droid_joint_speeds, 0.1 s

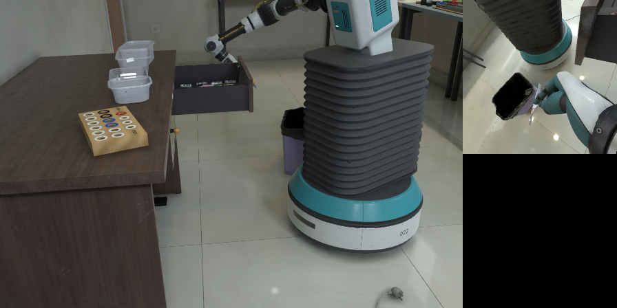R joints -3 74 67 92 -107 -81, 142 -630 583, -79 -17 -59, 12 90 -42, 0, tips 6 48 121, 18 42 123, 6 44 66, -10 42 59, -22 40 54. Torso joints 108. Base. Camera 1290 1174 1141, -45 -78 -42, -86 51 -3

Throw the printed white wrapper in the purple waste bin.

[-0.35, -0.18, 0.00, -0.11, 0.16, -0.46, 1.00, 0.000, 0.000, 0.000, 0.000, 0.000, 0.000, 0.000, 0.000, 0.000, 0.000, 0.000, 0.000, 0.000, 0.000, 0.000, 0.000, 0.000, 0.000, 0.00]
